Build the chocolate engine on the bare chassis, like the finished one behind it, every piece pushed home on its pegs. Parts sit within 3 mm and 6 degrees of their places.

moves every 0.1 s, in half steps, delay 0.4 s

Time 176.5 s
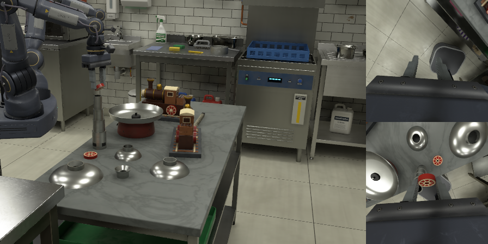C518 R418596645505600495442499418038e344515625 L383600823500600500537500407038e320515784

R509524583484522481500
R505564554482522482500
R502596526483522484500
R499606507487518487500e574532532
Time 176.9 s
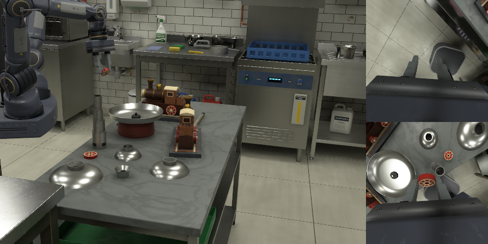C518 R420587668516598485433499426038e354517621 L383600823500600500537500407038e320515784

R499602498489514488500e568536528
R497578495491510491500e552530523
R496552497495508494500
R498524496
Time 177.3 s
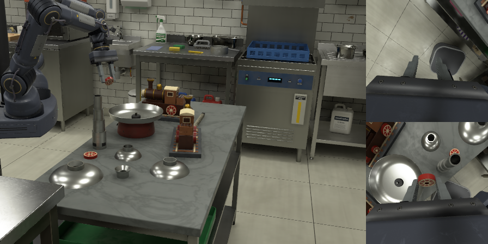C518 R422603678524592468422499438038e376524627 L383600823500600500537500407038e320514784

hold
hold
hold
hold
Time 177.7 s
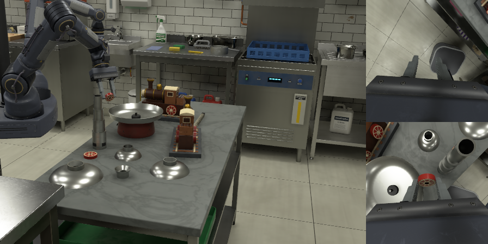C518 R422618678527588461418500443038e387530633 L383600823500600500537500407038e320515784

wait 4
B501502499
B503508496
R499500498498500501500 B506516491
B509525485
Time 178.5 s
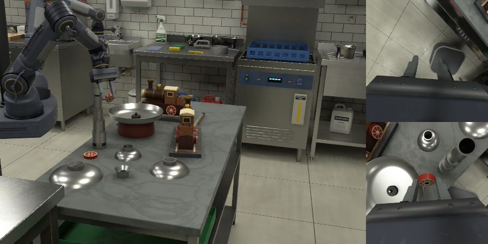C518 R422618677527588461418500443038e388530633 L382600823500600500537500407038e320515784

B512533480
B515540476
B518546473
B520552469
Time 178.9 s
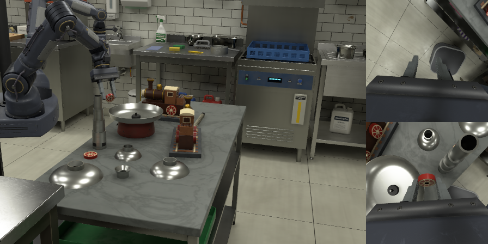C518 R422618679526588461416500445038e388530635 L386600826500600500535500406038e322515788

B522556466
B523560464
B525564462
B526565461
